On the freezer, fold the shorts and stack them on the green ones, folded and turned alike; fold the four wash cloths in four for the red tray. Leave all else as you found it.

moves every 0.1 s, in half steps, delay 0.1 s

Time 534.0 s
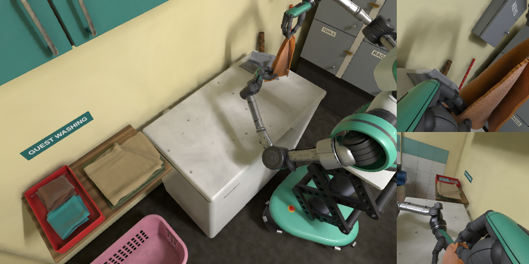C556 R597678501487591461405477478000t515548621i522559627m503557626r487550622l473552609e695680506 L587727492591531526527502404006t516461623i521441625m504440624r487441622l472439609e571732376

Lt504472485i499516493
Lt505469482i499519492m500508497
Lt505468481i500520491
Lt506468481i501521491m501509497r500501500l500501500
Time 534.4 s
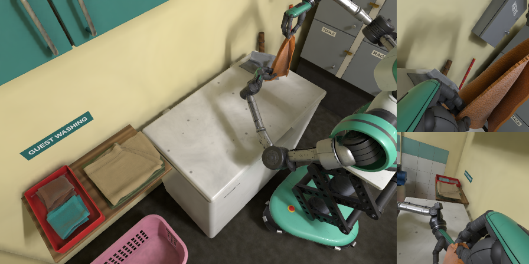C556 R597678501487591461405477478000t515548621i522559627m503557626r487550622l473552609e695680506 L587727492591531526527502404000t515457621i518442624m504443623r487444622l472443609e571732376

Lt506468481i504522491r500502500
Li501523490m501510496l500502500
Lt502468481m500507497r500502500l501502500
Lt504469481i499525489
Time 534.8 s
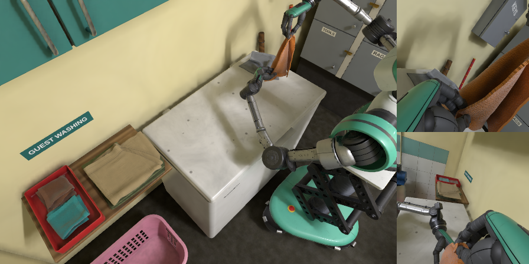C556 R597678501487591461405477478000t515548621i522559627m503557626r487550622l473552609e695680506 L587727492591531526527502404000t517454621i520441625m504447623r487446622l472444609e571732376

Ll500502500
Lt504469480i499526488m501508496r500502500
Li496527488
Lm501507497l500501500
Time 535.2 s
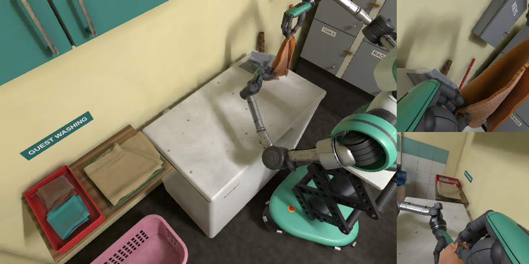C556 R597678501487591461405477478000t515548621i522559627m503557626r487550622l473552609e695680506 L587727492591531526527502404000t518453621i524440626m504448623r487448622l472446609e571732376

Lt503469480
hold
Lr500501500
Lt503468480
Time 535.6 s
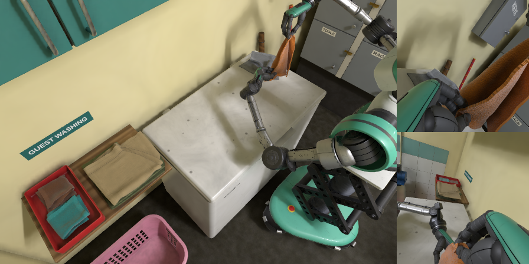C556 R597678501487591461405477478000t515548621i522559627m503557626r487550622l473552609e695680506 L587727492591531526527502404000t518453621i523440626m505449623r487449622l472447609e571732376

hold
hold
hold
hold
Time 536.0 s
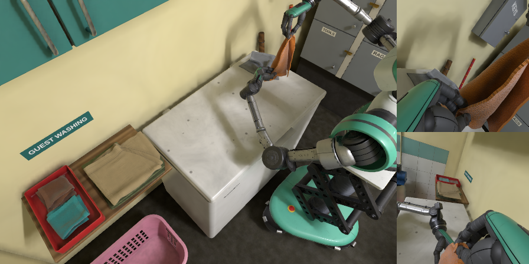C556 R597678501487591461405477478000t515548621i522559627m503557626r487550622l473552609e695680506 L587727492591531526527502404000t518452621i523440626m505448623r487450622l472447609e571732376

hold
hold
hold
hold
hold
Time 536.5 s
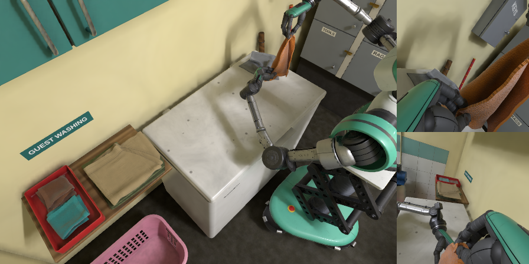C556 R597678501487591461405477478000t515548621i522559627m503557626r487550622l473552609e695680506 L587727492591531526527502404000t518452621i523440626m505448623r487450622l472447609e571732376

hold
hold
hold
R503504506499514499500 L484492491498494511500
R503508511497526497500e534498504 L468484481495490523500e469472472
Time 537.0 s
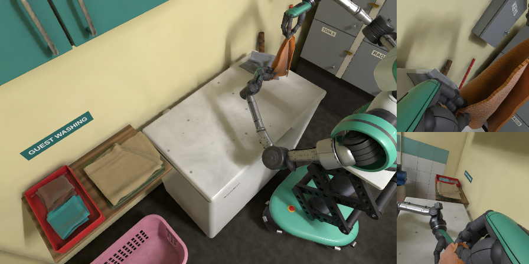C556 R597678501486591461404477481000t515548621i522559627m503557626r487550622l473552609e697681507 L586727491590534528529502404000t518452621i523440626m505448623r487450622l472447609e570731375

R503510511498530496500 L462478479494488527500
R503510511498530496500 L462478482493488526500
R501512514497530497500 L464478483493488526500l500501500
R498512514497528497500 L465476484493488526500
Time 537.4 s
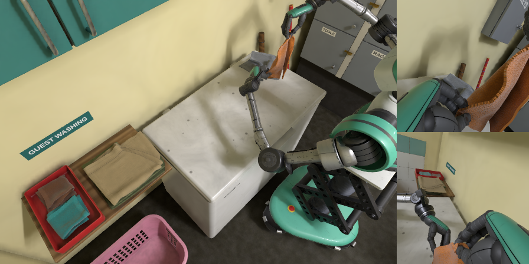C556 R597681504480591463402480504000t515548621i522559626m503557626r487550622l473552609e704680507 L577723487579552533537503407000t518452621i523440626m505448623r487450622l472447609e564724369

R496510513497526497500 L466472487493488526500
R495508512499526499500 L466472487493490526500m500508496
R492510512499524499500 L467470489491490527500
R493510513499522499500 L466466490490490529500i496528488
